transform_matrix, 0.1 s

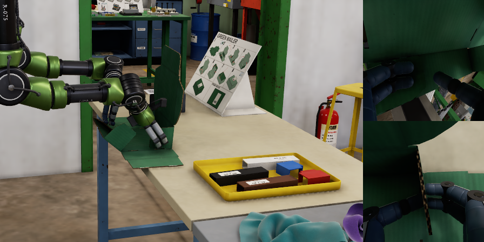R 522 -105 820, 52 0 -85, 0 -100 0, 0, tips 0 -4 124, 12 9 131, -12 10 132. L 405 78 844, -21 -53 -82, 5 -85 53, 26, tips 0 22 129, 12 -21 131, -12 -21 131. Base. Camera -15 -1802 1384, 32 91 -26, 94 -33 3
right matrix: 0.852 0.001 0.523 0.522 0.003 -1.000 -0.003 -0.105 0.523 0.004 -0.852 0.820; gripper: 0.000; thumb: 0.000 -0.004 0.124; index: 0.012 0.009 0.131; middle: -0.012 0.010 0.132
left matrix: 0.976 0.046 -0.215 0.405 -0.076 -0.846 -0.527 0.078 -0.206 0.530 -0.822 0.844; gripper: 0.026; thumb: 0.000 0.022 0.129; index: 0.012 -0.021 0.131; middle: -0.012 -0.021 0.131
base: 0.000 0.000 0.000

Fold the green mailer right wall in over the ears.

right matrix: 0.858 0.002 0.513 0.521 0.001 -1.000 0.003 -0.105 0.513 -0.001 -0.858 0.814; thumb: 0.000 0.006 0.119; index: 0.012 -0.004 0.125; middle: -0.012 -0.007 0.120
left matrix: 0.976 0.046 -0.214 0.406 -0.075 -0.846 -0.527 0.078 -0.205 0.531 -0.822 0.845; index: 0.012 -0.022 0.131
